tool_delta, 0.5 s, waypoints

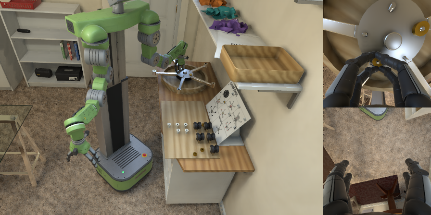R -335 1002 715, 0 100 0, 98 0 -19, 126, tips 18 -74 147, 18 74 147, -18 74 147, -18 -74 147. L 235 1103 1797, 0 100 0, 53 0 -85, 0, tips 19 1 143, 18 -8 147, -18 -2 144, -18 9 147. Base. Camera 1978, 5 65 76, 100 -7 0

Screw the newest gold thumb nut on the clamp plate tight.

R500500500500500500500 L500502467500500499523t499519503i500490499m500481503r500511500 B500500500
